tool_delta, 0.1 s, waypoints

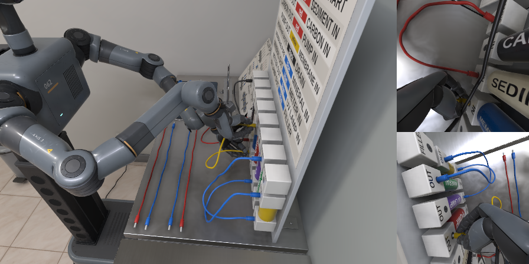R 145 515 600, 84 29 45, -17 94 -28, 3, tips 15 37 123, 24 55 125, 6 58 126, -12 44 119. L 165 716 679, 78 35 -53, 15 -91 -38, 0, tips 11 -40 122, 25 -59 126, 6 -54 125, -13 -48 121. Base. Camera 791, -2 67 74, 100 3 0

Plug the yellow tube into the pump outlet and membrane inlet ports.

R503502507499499501497t507531485i498480491m500485493r500501500 L507502509499500501500t510473487i498524490m500509495r500500500 B500500500
